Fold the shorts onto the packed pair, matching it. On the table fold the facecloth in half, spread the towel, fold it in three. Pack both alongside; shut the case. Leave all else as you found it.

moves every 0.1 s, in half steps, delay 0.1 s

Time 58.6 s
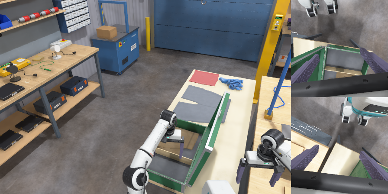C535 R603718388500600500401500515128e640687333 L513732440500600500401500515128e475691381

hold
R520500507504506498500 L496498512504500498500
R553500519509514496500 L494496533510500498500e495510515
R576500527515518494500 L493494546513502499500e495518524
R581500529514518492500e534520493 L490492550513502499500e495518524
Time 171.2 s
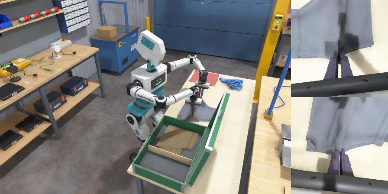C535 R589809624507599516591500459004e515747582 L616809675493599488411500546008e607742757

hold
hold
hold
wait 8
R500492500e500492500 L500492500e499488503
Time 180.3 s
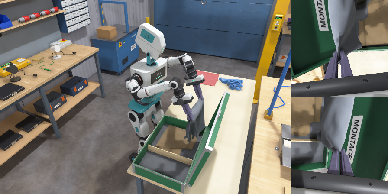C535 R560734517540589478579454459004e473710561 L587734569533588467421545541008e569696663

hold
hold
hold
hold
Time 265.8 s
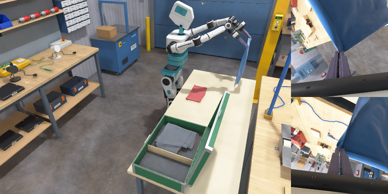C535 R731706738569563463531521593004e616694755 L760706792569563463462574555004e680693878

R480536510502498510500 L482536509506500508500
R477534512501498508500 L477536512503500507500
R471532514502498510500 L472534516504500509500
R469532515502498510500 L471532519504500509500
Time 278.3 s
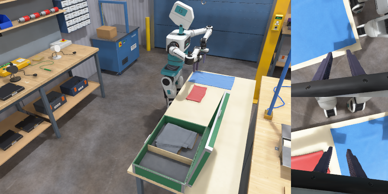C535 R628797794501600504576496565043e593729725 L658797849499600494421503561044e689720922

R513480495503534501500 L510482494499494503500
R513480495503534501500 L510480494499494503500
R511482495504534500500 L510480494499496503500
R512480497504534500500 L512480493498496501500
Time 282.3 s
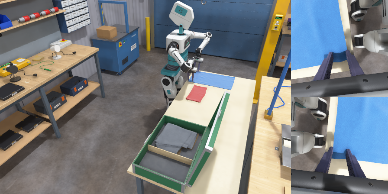C535 R617830800506599512588500453039e585748724 L644830853493599488412500547040e687742922

hold
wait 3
R499498498
hold
hold
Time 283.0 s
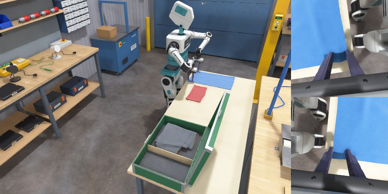C535 R617830800506599512588500453039e585748724 L644830853493599488412500547039e687742922

hold
L500502500
R501504502 L500504500
R501508502 L500506500
R501508502 L499506498
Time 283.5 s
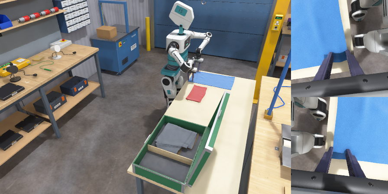C535 R617831800507599512588500453039e585748724 L644831853493599488412500547039e687742922

R500508500 L499506498
R500510500
hold
R500508500
R500506500
hold
L500504500
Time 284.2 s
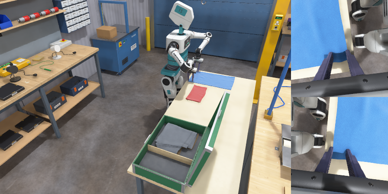C535 R617831800507599511588499453039e585749725 L644831853494599488412500547039e687742921

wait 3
R500506500501500502492 L500504500498500501492
L500506500
hold
R500506500502500499500
L500504500
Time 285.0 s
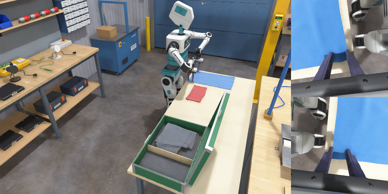C535 R617831800506599511588500453035e585749725 L644831853494599487412501548036e687742922

R498508501501500502503 L498504501501500502503
R498508501501500502497 L500506500501500502497
R498506501
hold
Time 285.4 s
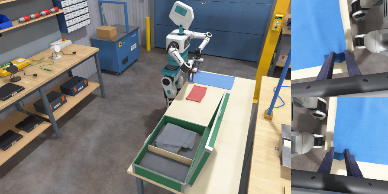C535 R618831800507599511588500453032e585749724 L644831853494599487412500548034e687742922

hold
hold
R498508501
R498508501501500502493 L498506501500500500493
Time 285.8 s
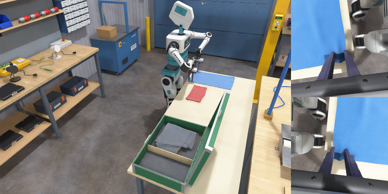C535 R618831800507599512588500453029e585749724 L644831853494599487412501548029e687742922

hold
hold
hold
R498506501500500500496 L499504503501500502496
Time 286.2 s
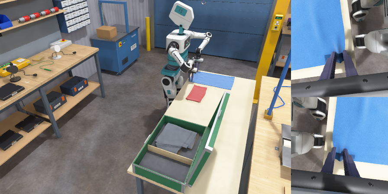C535 R618831800507599512588500453022e585749725 L645831852494599487412501548022e687742922

hold
R496508502501500502500 L498506501
hold
R496508502501500502494 L499506503501500502495
hold
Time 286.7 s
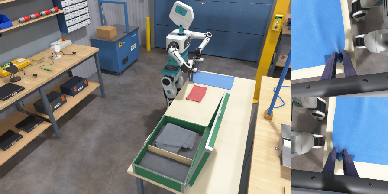C535 R618831800507599511588499453019e585749725 L645831853494599487412501548018e687742922

L499504503
hold
R496508500501500502496 L498506501503500501496
hold
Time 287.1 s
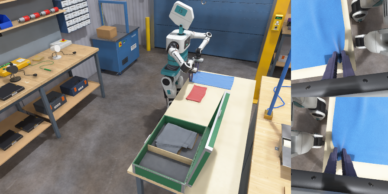C535 R618831800507599511588499453009e585749725 L645831853494599487412501548010e687742922

hold
hold
R496508502501500502495 L499506503500500500495
R496508502501500502495 L499506503500500500495
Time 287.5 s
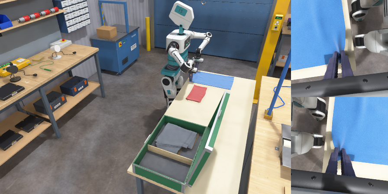C535 R618831800507599511588499453004e585749725 L645831852494599488412501548004e687742922

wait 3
R496506500501500502490 L499506503501500502490
hold
R496508502
hold
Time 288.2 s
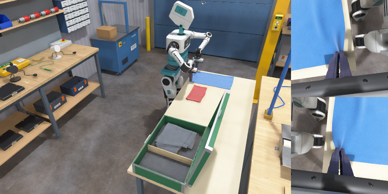C535 R618831800507599511588499453004e585749725 L645831852494599487412501548004e687742922

hold
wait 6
R494490502504500505500 L499488503502498506500
R494472502506500508500 L499470503506498508500
R496460502506500510500 L500460500506500508500
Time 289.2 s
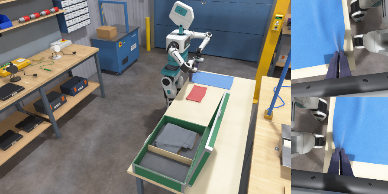C535 R617829800505599513588501453004e585748724 L645829853492599488412498547004e687742922

R496458502506500510500 L500458500506500508500
R496458502506500510500 L502458499504500509500
R498458501504500509500 L502458499504500509500
R500460500504500509500 L501460502506498508500
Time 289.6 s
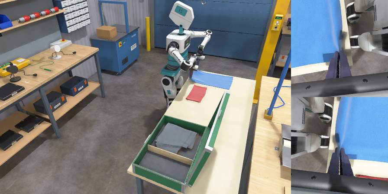C535 R617820801498598517588510453004e584743723 L645819853485599492412491547004e688736923

R500460500506500508500 L503460501506500508500
R502460499505500507500 L502460499503500507500
R502460499503500507500 L499460498503500507500
R502460499503500507500 L500458500505500507500e503472497
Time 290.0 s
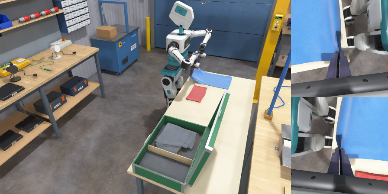C535 R617811801493598520587516453004e584739722 L645810853480598494413485546004e688731924

R502460499504500509500 L502458499506500508500
R502458499503500507500 L502460499504500509500
R500458500503500507500 L502460499503500507500
R502460499505500507500e502474499 L502460499503500507500
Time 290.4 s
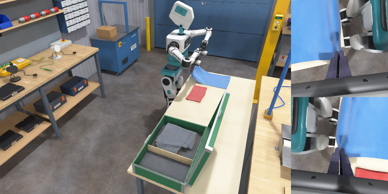C535 R617801800488597522586521454004e585734722 L645801853475597497414479546004e688726924

R502460499506500508500e502478499 L500460500505500507500
R502458499504500509500e504480498 L502458499506500508500
R502462499503500507500e504484500 L502462499503500507500
R500478500 L501478502502500506500
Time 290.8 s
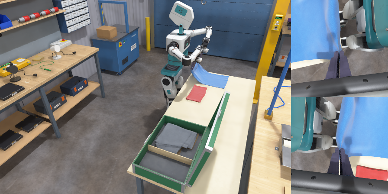C535 R618793800483595525585527454004e586729722 L646792852470595500415473545004e688723924

L500492500
R500500500501500502500
R500500500
hold
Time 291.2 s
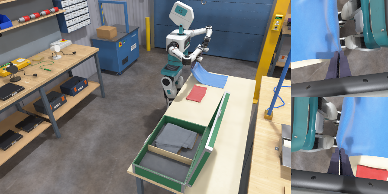C535 R618790800482595526584528454004e586728722 L646790852469595500415472545004e688722924

hold
hold
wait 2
R517508493497500493500 L517508493497500493500
R533516486491500484500 L533516484491500484500
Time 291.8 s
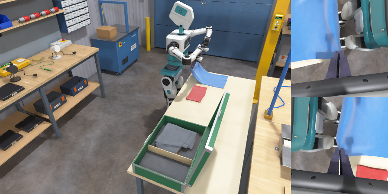C535 R618791800483595526585528454004e586728722 L646790852470595500415473545004e688722924

R538520482490500480500 L536520483490502480500
R538518482489500479500 L538520482489502479500
R538518482489500479500 L538518482489500479500
R539518484486500477500 L538518482489500479500
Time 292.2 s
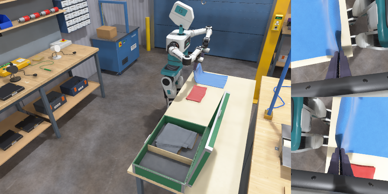C535 R626795796497598518588512453004e586729722 L654795848484598493413489547004e688722924

R539518484486500477500 L538518482489500479500
R535514485489500479500 L536516483490500480500e500498504
R522508491495500487500 L521508489493500488500
L507502497
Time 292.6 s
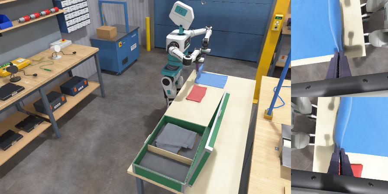C535 R634798793511599510588495453004e587729722 L662798845497599486412505547004e688723925

R502500499499500498500 L502500499498500496500
R500500500
hold
hold
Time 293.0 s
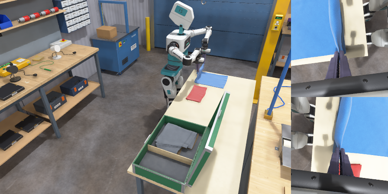C535 R635798793512599509588494453004e587729722 L662798845499599485412507547004e688723925

hold
R500500500499500498500
hold
hold
hold
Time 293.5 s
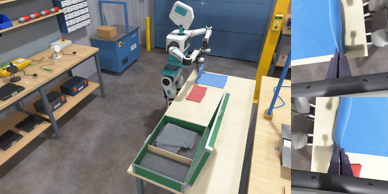C535 R635798793513599509588493453004e587730722 L662798845499599485412506547004e688723925

hold
R510508494502500506500 L509508496502500506500
R520518490505500513500 L520518492505500513500
R523522488509500516500 L525522487509500516500
R523520488508500514500 L525520487508500514500
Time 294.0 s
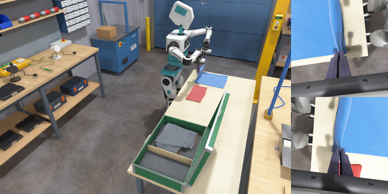C535 R637800792508599511588499453004e588731723 L664800844494599487412501547004e688724924

R523518488508500514500 L523518488508500514500
R523518488509500516500 L521518489507500517500
R523520488509500516500 L523520488507500517500
R523520488509502516500 L523520488509500516500
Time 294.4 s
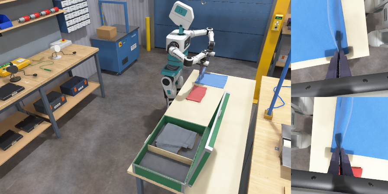C535 R642805789496598518588512453004e591733724 L669805841482598493413488547004e690727919

R520522490506502515500 L520522490508500514500
R516524491505500513500 L518524492507500512500
R516524491507500512500 L517526493507500512500
R516524491507500512500 L516526491507500512500
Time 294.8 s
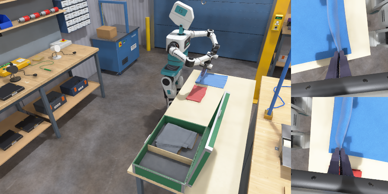C535 R646810787485596523585524454004e596737727 L674809839472596499415475546004e691730913

R516526491507500512500 L514526492505500513500
R516526491505500511500 L516526491505500511500
R516526491505500511500 L516526491506500510500
R516526491507500512500 L516524491507500512500
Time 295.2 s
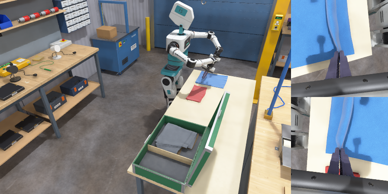C535 R650815785476593528583534455004e600741730 L678815837463593503418465545004e691735907

R514526492507500512500 L514526492507500512500
R512526493505500511500 L513526495506500510500
R511526495505500511500 L511526495506500510500
R511526495506500510500 L510526494505500511500
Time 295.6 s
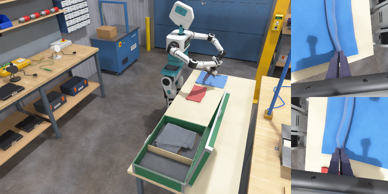C535 R653821783468589533579544457004e605745735 L681821835455589508421456543004e691739899

R512526493506500510500 L510528494505500511500
R510524494504500509500 L510524494506500508500
R506516498502500506500 L506514498504500505500
hold
